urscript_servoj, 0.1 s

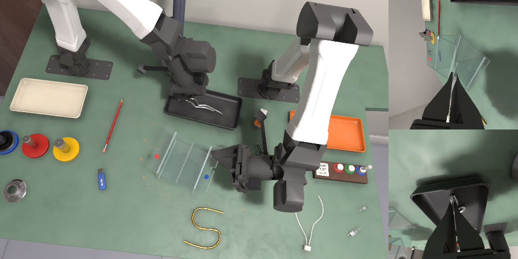R joints 78 9 118 32 91 -5, 141 32 885, 10 35 -93, -99 14 -5, 4. L joints 2 11 122 41 28 -1, 317 140 943, 2 -88 -47, 13 47 -87, 4. Camera 542 66 1619, -39 2 -92, -10 99 6
servoj([1.3545, 0.1548, 2.0523, 0.5599, 1.5896, -0.0938]) # right
rq_move(242) # right
servoj([0.0394, 0.1888, 2.1270, 0.7179, 0.4931, -0.0211]) # left
rq_move(242) # left

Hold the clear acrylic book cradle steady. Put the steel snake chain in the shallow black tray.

servoj([1.3539, 0.1548, 2.0570, 0.5360, 1.5896, -0.0947]) # right
rq_move(255) # right
rq_move(250) # left
